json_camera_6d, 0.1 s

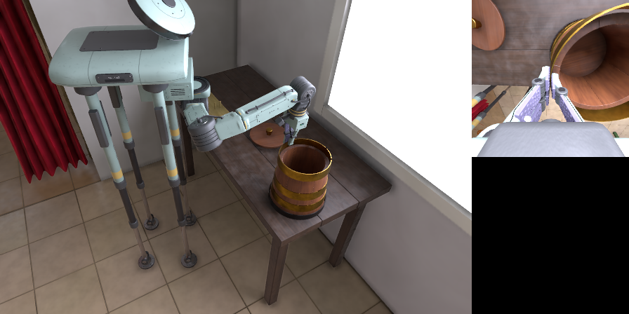R 213 -66 1318, -5 67 74, 47 67 -58, 2. Base. Camera 1103, 1 -73 -69
{"arm": {"position": [0.213, -0.066, 1.318], "rotation": [0.884, -0.315, 0.346, 0.465, 0.671, -0.577], "gripper": 0.002}, "base": [0.000, 0.000, 0.000]}

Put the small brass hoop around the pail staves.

{"arm": {"position": [0.213, -0.060, 1.324], "rotation": [0.883, -0.317, 0.345, 0.466, 0.672, -0.576], "gripper": 0.012}, "base": [0.000, 0.000, 0.000]}
